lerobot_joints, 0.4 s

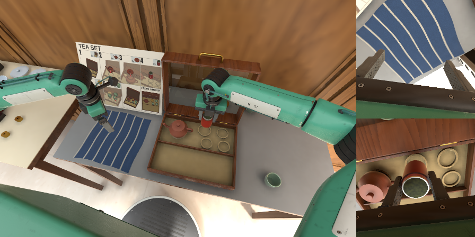R joints 91 29 -102 99 -91 79 -116, 575 -95 915, -1 0 -100, 10 -100 0, 47. L joints 65 65 -67 132 83 -97 22, 420 283 963, -1 -1 -100, -67 -74 1, 110. Torso joints 640. Base. Camera 193 -109 1507, 49 19 -85, 32 -95 -2
{"right_j1.pos": 90.8, "right_j2.pos": 29.4, "right_j3.pos": -102.0, "right_j4.pos": 99.1, "right_j5.pos": -90.8, "right_j6.pos": 78.6, "right_j7.pos": -116.1, "right_grip.pos": 43, "left_j1.pos": 65.2, "left_j2.pos": 65.4, "left_j3.pos": -66.7, "left_j4.pos": 132.2, "left_j5.pos": 83.2, "left_j6.pos": -96.7, "left_j7.pos": 22.2, "left_grip.pos": 100, "t1.pos": 640.0, "forward.pos": 0.0, "left.pos": 0.0, "turn_left.pos": 0.0}

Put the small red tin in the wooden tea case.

{"right_j1.pos": 90.7, "right_j2.pos": 29.0, "right_j3.pos": -101.9, "right_j4.pos": 98.8, "right_j5.pos": -90.8, "right_j6.pos": 78.5, "right_j7.pos": -115.9, "right_grip.pos": 39, "left_j1.pos": 65.1, "left_j2.pos": 65.4, "left_j3.pos": -66.7, "left_j4.pos": 132.1, "left_j5.pos": 83.2, "left_j6.pos": -96.7, "left_j7.pos": 22.2, "left_grip.pos": 100, "t1.pos": 640.0, "forward.pos": 0.1, "left.pos": 0.1, "turn_left.pos": 0.0}
